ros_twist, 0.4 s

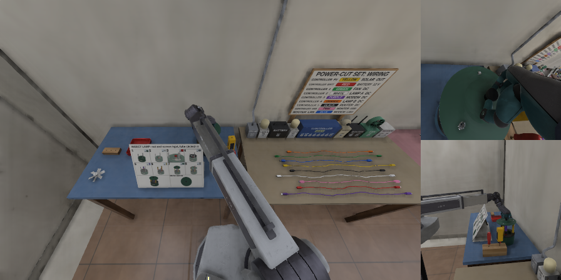R 659 388 224, 0 0 -100, 85 -53 0, 5, tips 18 29 104, 18 65 105, 7 33 70, -8 29 64, -17 31 57. Base. Camera 29 192 893, 62 17 -77, 27 -96 0

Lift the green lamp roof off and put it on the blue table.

twist: {linear: {x: 0.000, y: 0.000, z: 0.002}, angular: {x: 0.00, y: 0.00, z: 0.00}}
gripper: {position: 0.000}
thumb: {thumb_x: 0.000, thumb_y: 0.000, thumb_z: 0.000}
index: {index_x: 0.000, index_y: 0.000, index_z: 0.000}
middle: {middle_x: 0.000, middle_y: 0.000, middle_z: 0.000}
ring: {ring_x: 0.000, ring_y: 0.000, ring_z: 0.000}
little: {little_x: 0.000, little_y: 0.000, little_z: 0.000}
cmd_vel: {linear: {x: 0.000, y: 0.000}, angular: {z: 0.000}}
